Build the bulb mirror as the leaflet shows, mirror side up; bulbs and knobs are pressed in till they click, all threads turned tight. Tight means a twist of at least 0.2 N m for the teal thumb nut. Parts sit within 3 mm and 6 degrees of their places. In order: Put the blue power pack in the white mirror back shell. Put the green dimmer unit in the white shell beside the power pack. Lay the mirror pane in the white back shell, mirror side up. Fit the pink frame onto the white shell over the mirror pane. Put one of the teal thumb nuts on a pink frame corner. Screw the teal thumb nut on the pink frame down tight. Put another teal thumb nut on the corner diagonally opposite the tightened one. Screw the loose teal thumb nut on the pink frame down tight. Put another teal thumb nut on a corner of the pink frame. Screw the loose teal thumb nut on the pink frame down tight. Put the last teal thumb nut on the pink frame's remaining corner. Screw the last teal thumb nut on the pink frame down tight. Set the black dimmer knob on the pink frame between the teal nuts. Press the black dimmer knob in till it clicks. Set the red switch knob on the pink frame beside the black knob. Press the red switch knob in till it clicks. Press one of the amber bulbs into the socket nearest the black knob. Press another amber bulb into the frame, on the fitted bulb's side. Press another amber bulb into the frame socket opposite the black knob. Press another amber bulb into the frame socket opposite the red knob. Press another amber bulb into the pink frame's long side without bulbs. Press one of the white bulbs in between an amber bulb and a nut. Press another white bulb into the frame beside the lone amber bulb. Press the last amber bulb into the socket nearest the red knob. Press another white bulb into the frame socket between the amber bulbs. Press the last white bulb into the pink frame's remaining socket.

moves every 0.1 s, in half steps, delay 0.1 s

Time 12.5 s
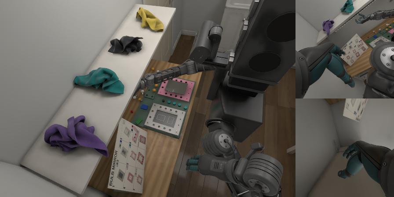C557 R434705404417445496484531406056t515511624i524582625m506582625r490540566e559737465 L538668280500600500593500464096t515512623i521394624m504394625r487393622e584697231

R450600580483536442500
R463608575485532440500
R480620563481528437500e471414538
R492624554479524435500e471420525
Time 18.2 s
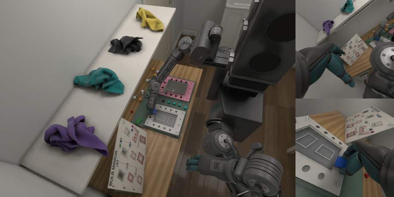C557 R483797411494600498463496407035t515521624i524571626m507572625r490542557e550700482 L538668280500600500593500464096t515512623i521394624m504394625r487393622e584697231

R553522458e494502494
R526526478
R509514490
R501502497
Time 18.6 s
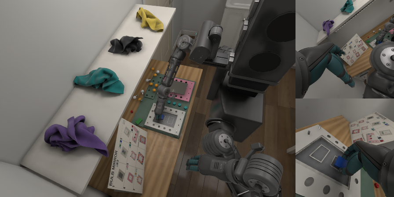C557 R495801401492600496463493407035t516521624i524571626m507572625r490542556e548697481 L538668280500600500593500464096t515512623i521394624m504394625r487393622e584697231

hold
hold
R501502502497498499500
R501506502
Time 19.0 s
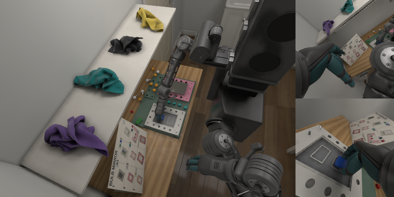C557 R495801401492600496463493407035t516521624i524571626m507572625r490543556e548697481 L538668280500600500593500464096t515512623i521394624m504394625r487393622e584697231

R503508501497498499500
R497504499
R500504500
R500502500
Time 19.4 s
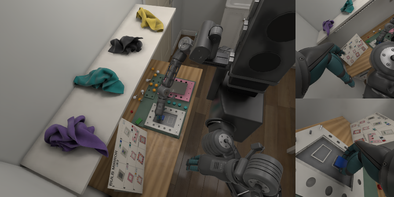C557 R495802401493600494464492407035t516521624i524571626m507572625r490543556e550702482 L538668280500600500593500464096t515512623i521394624m504394625r487393622e584697231

R503502501
R505502502502500499500
R503502501505500492500
R497504499510500486500
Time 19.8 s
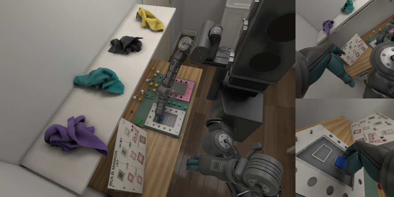C557 R496803401493600495464493407035t516521624i524572626m507572625r490543556e550701482 L538668280500600500593500464096t515512623i521394624m504394625r487393622e584697231

R497504499507500489500
hold
hold
hold
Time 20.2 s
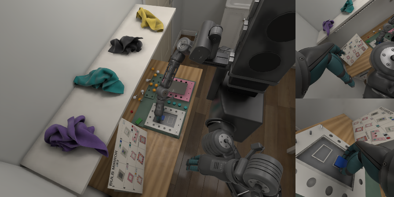C557 R496803401499600498464498407035t516521624i524572626m507572625r490543556e547700480 L538668280500600500593500464096t515512623i521394624m504394625r487393622e584697231

Rt500507499i500496499m500497499
Rt500501500i500500501m500500501
Rt500498500i500502500m500502500
Rt500496500i500504500m500504500
Rt500490500i500511499m500511500r500499502
Rt500485500i500517499m500517500r500499505
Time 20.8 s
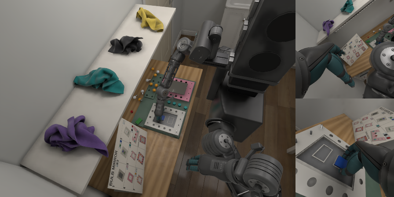C557 R496803401499600498464498407042t516518624i524575626m507575625r490542556e547700480 L538668280500600500593500464096t515512623i521394624m504394625r487393622e584697231

Rt499488500i500513499m500512500r500499505
Ri500506500r500499506
Rr500499505
hold
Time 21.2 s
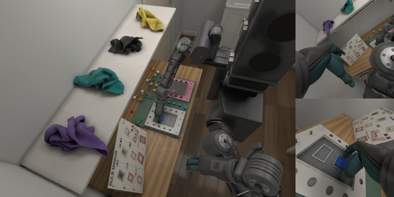C557 R496803401499600498464498407070t515505624i524590625m507589625r490541562e547700480 L538668280500600500593500464096t515512623i521394624m504394625r487393622e584697231

Ri500499500r500500502
hold
R498486501
R498458501
R474442499500506500500
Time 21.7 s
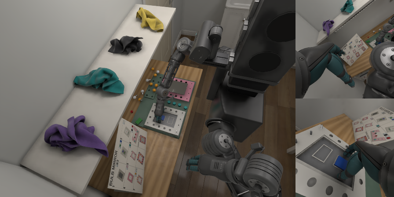C557 R496803401500600498464498407070t515504624i524589625m507589625r490540566e547700480 L538668280500600500593500464096t515512623i521394624m504394625r487393622e584697231

R435446498502516499500e478464487
R398460494500524500500e462478467
R371476491500528500500e454498451
R365498492500532500500e449522436
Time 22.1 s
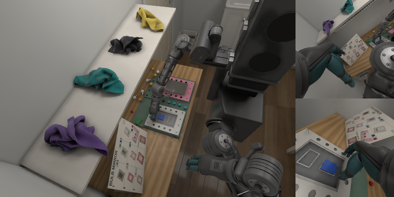C557 R484792401499600499455499411070t515504624i524589625m507589625r490540566e543693478 L538668280500600500593500464096t515512623i521394624m504394625r487393622e584697231

R367518491500532500500e452538426
R385530493500528500500e460548425
R411534496500520500500e472548434
R444528499501512502500
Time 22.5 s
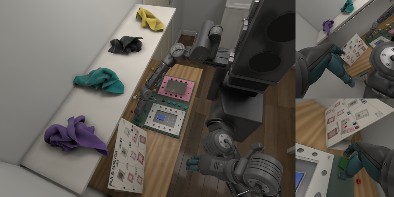C557 R457794399500600499436499423070t515504624i524589625m507589625r490540566e534701463 L538668280500600500593500464096t515512623i521394624m504394625r487393622e584697230

R477516500501506502500
hold
hold
R499500503501500502500
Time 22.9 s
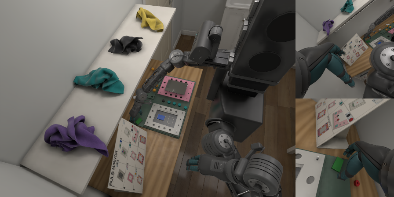C557 R450797399500600498432499427070t515504624i524589625m507589625r490540566e532705457 L538668280500600500593500464096t515512623i521394624m504394625r487393622e584697230

R501508497
R506522487503500501500
R507534485
R505534490503500501500
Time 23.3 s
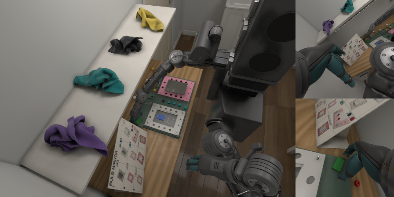C557 R450799398499600499432499427070t515504624i524589625m507589625r490540566e532706456 L538668280500600500593500464096t515512623i521394624m504394625r487393622e584697230

R502524495
R501510497
hold
hold
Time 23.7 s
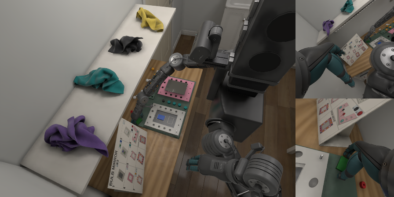C557 R451804396499600500432500427070t515504624i524589625m507589625r490540566e531709454 L538668280500600500593500464096t515512623i521394624m504394625r487393622e584697230

Rt500506500i500495500m500495500
hold
Rt500505500i500495500m500495500
Rt500505500i500495500m500495500
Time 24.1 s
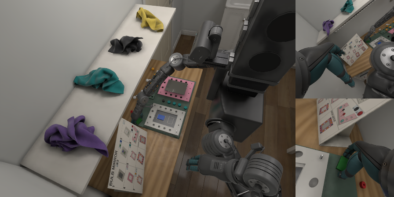C557 R451804396499600500432500427061t515509624i524585625m507585625r490540566e531709454 L538668280500600500593500464096t515512623i521394624m504394625r487393622e584697230

Rt500505500i500495500m500495500
Ri500495500m500495500
Rt500504500i500495500m500495500
Rt500501500i500499500m499500500
Rt500507500i500498500m500498500r500500499
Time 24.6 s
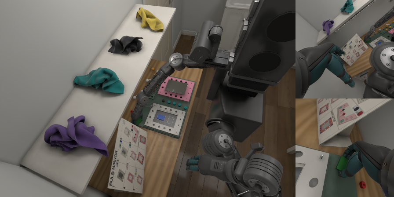C557 R451804396499600500432500427051t515513624i524579626m507579625r490540566e531709454 L538668280500600500593500464096t515512623i521394624m504394625r487393622e584697230

Rt501513499i499496500m500496499r500500497
Rt501515498i499494499m500494499
Ri499493499r500500497
R502488499t501515498i499491499m500492498r500500497
R504464501
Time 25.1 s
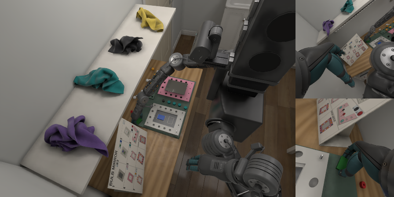C557 R451804396499600500432500427050t515515624i524579625m506579625r490541563e531709454 L538668280500600500593500464096t515512623i521394624m504394625r487393622e584697230

R524448502501496502500r500500497
R559448500499490503500e514442557
R594458496499484503500r500501497
R613468495499480504500e533450567
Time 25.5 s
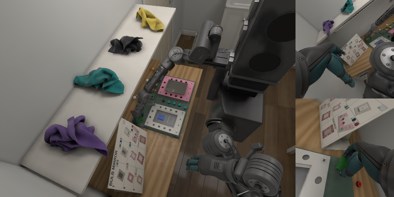C557 R457796396498600500434499424049t515515624i523579625m507579625r490541559e532699461 L538668280500600500593500464096t515512623i521394624m504394625r487393622e584697231

R623480494499478504500e547482570
R627492492499480504500i500492499r500501498e560514572
R627502492499480504500
R625512493499480504500
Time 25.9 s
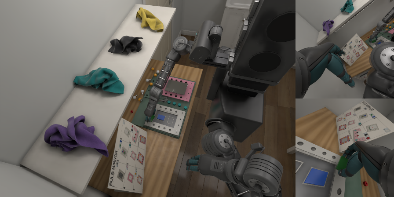C557 R481791395493600499446496416049t515515624i524579625m507579625r490542557e542694476 L538668280500600500593500464096t515512623i521394624m504394625r487393622e584697231

R621520494499480504500
R615528494501480504500
R590536495501484504500
R554542497501490502500
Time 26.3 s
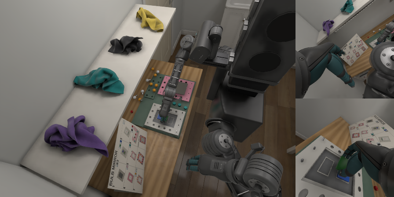C557 R506794394490599499459495409049t515515624i524579625m507579625r490542556e555702486 L538668280500600500593500464096t515512623i521394624m504394625r487393622e584697231

R525534499
R508518499
hold
hold
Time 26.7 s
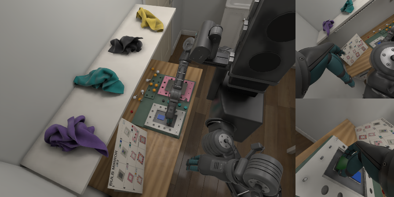C557 R514801393489599498463494407049t515515624i524579625m507579625r490542556e559708487 L538668280500600500593500464096t515512623i521394624m504394625r487393622e584697231

hold
R498502501
R498504501497498499500
R498506501
R501506502
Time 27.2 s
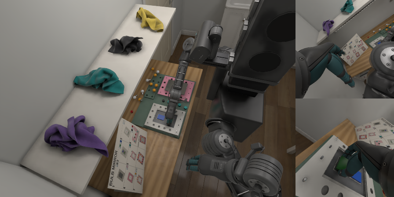C557 R514801393489599498464494407049t515515624i524579625m507579625r490542556e558707486 L538668280500600500593500464096t515512623i521394624m504394625r487393622e584697231

R502504499
hold
R503502501
R505502502
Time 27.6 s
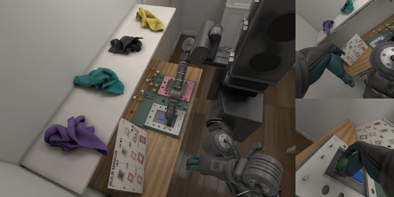C557 R514802393489599497464494407049t515515624i524579625m507579625r490542556e558707486 L538668280500600500593500464096t515512623i521394624m504394625r487393622e584697231

R503504501503500490500
R497508499504500482500
R494506500503500484500
hold
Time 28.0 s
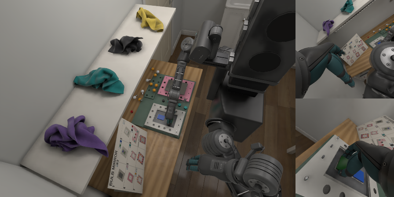C557 R514803393496600499464497407049t515515624i524579625m507579625r490542556e554704484 L538668280500600500593500464096t515512623i521394624m504394625r487393622e584697231

hold
hold
Rt500508499i499496499m500496499
R501500502t501500500i500499500m500499500
Rt500498500i500502500m500502500
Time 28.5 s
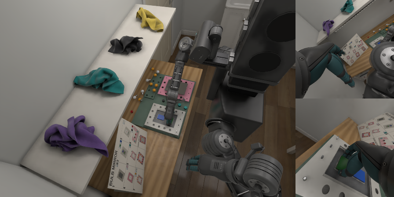C557 R514803393499600499463499407050t515514624i524579625m507579625r490542556e551702483 L538668280500600500593500464096t515512623i521394624m504394625r487393622e584697231

Rt500496500i500504500m500504500
Rt500494500i500505500m500506500r500499503
Rt500496500i500505500r500499505
Ri500502500m500501500r500498507
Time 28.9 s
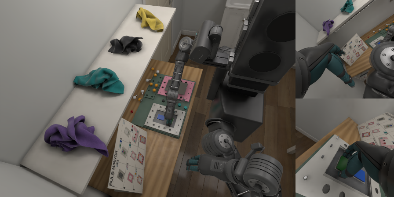C557 R514803394499600499463499407058t515510624i524583625m507583625r490542556e551702483 L538668280500600500593500464096t515512623i521394624m504394625r487393622e584697231

Rr500499506
Rr500499505
Rr500500503
R500484500
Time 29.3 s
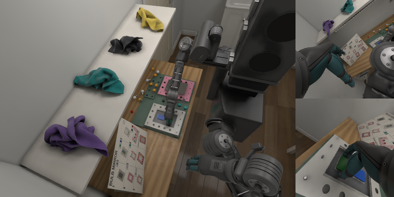C557 R514803394499600499463499407062t515508624i524585625m507585625r490540565e551702483 L538668280500600500593500464096t515512623i521394624m504394625r487393622e584697231

R501458502
R505446526
R516458569e543446542
R525476604e577454559
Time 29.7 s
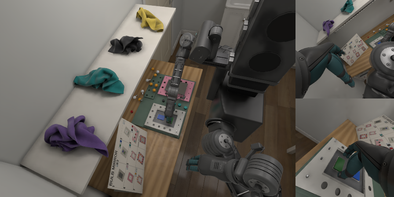C557 R515796395498600499464499407062t515508624i524585625m507585625r490540566e553696485 L538668280500600500593500464096t515512623i521394624m504394625r487393622e584697231

R530490619e606480564
R530496623e629510557
R534500630497500499500e647522549
R535500636
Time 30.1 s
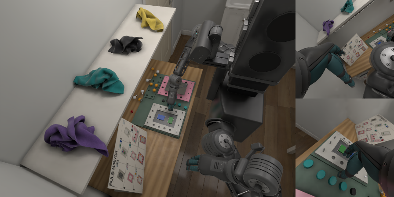C557 R521793422499600499463498407062t515508624i524585625m507585625r490540566e574692498 L538668280500600500593500464096t515512623i521394624m504394625r487393622e584697230

R533498639
R532498635
R531500633
R529500621
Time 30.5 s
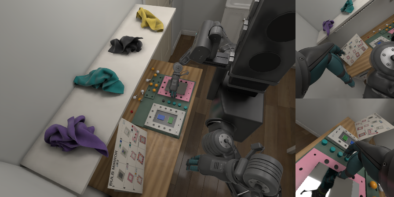C557 R528793448499600498463498407062t515508624i524585625m507585625r490540566e600693503 L538668280500600500593500464096t515512623i521394624m504394625r487393622e584697231

R522498596500500500500
R515500565
R507500531
R501500508500500500500
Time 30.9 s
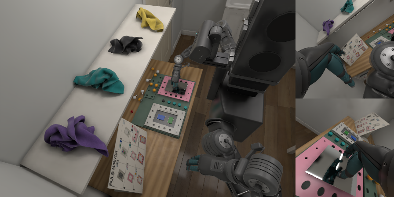C557 R533792470499600498463497407062t515508624i524585625m507585625r490540566e610692502 L538668280500600500593500464096t515512623i521394624m504394625r487393622e584697231

hold
hold
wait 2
Rt500497500i500505499m500502500r500500501
Rt500484499i499519496m499512499r500501511
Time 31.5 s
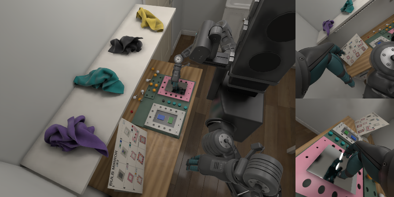C557 R533792470499600498463497407062t515508624i524585625m507585625r490540566e610692502 L538668280500600500593500464096t515512623i521394624m504394625r487393622e584697231

Rt500469493i498531491m499523496r498518537
Rt498465486i497535484m498538486r496560546
Rt501472484i498523488m498533484r496578528
Rt499486489i499514491r500570500
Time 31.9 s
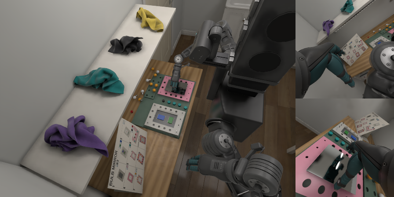C557 R533792470499600498463497407096t514474616i522621613m505617617r487577614e610692502 L538668280500600500593500464096t515512623i521394624m504394625r487393622e584697231

Rt501494494m499508495
Rt500498497r501515492
R500502500
R501516502
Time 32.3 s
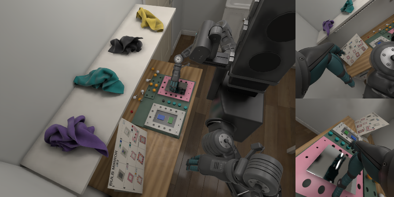C557 R533792470499600498463497407096t515464607i521630607m504630608r487630605e610692502 L538668280500600500593500464096t515512623i521394624m504394625r487393622e584697231

R501534502e479508501
R502542499e473508501
R500536500
R502522499
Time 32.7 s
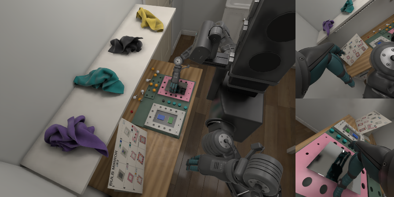C557 R533799470499600498463497407096t515464606i521630607m504631608r487631604e607693503 L538668280500600500593500464096t515512623i521394624m504394625r487393622e584697230

R500510500
hold
hold
Rt500503503i500495504m500496503r500496503
Rt500504505i500493506m500495505r500495505
